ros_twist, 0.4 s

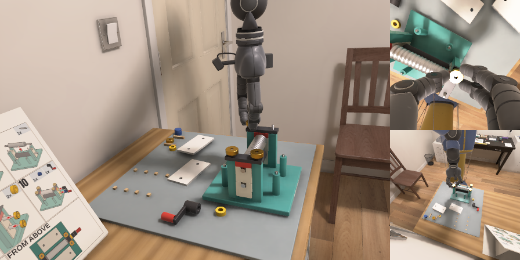R 690 -112 147, 0 1 -100, 3 -100 -1, 15, tips 0 -20 177, 15 18 178, -15 18 178. Camera 778 612 429, 7 -92 -38, -100 -4 -8

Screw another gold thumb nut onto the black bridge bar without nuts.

twist: {linear: {x: 0.003, y: -0.003, z: 0.000}, angular: {x: -0.01, y: 0.01, z: -1.81}}
gripper: {position: 0.001}
thumb: {thumb_x: 0.000, thumb_y: 0.000, thumb_z: 0.000}
index: {index_x: 0.000, index_y: 0.000, index_z: 0.000}
middle: {middle_x: 0.000, middle_y: 0.000, middle_z: 0.000}
